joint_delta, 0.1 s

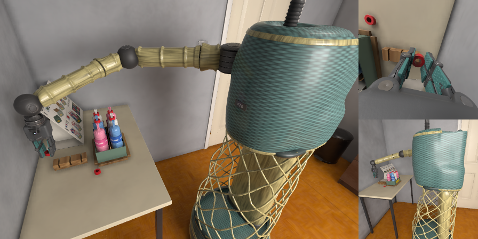R joints 85 42 80 66 92 76 -53, 924 -390 145, 1 0 -100, 97 -23 1, 25. Torso joints 735. Base. Camera 743 433 737, -44 -72 -54, -87 49 5

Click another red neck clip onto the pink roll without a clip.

R525551501590500525522490
